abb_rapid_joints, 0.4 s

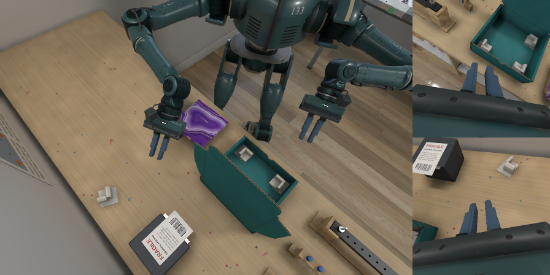R joints 86 46 -87 94 -134 67 62, 646 -256 103, 72 -12 -68, -12 -99 5, 16. L joints 86 58 -79 131 -128 77 66, 482 176 139, 70 -12 -70, -16 -99 0, 16. Torso joints 282. Base. Camera 877 -74 710, -47 -7 -88, -25 97 5
T_ROB_R: MoveAbsJ [86.2,46.3,-87.0,93.8,-134.5,66.7,61.8], vmax, fine, tool0;
T_ROB_R: g_MoveTo 15.9;
T_ROB_L: MoveAbsJ [85.8,57.5,-78.9,131.1,-127.6,77.2,66.3], vmax, fine, tool0;
T_ROB_L: g_MoveTo 16.0;
Set_torso [281.7];
Set_base [0.0,0.0,0.0];

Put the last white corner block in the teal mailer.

T_ROB_R: MoveAbsJ [83.2,49.1,-86.4,70.4,-114.7,40.3,26.8], vmax, fine, tool0;
T_ROB_L: MoveAbsJ [85.5,57.5,-79.0,131.0,-127.9,77.1,66.4], vmax, fine, tool0;
Set_torso [283.5];
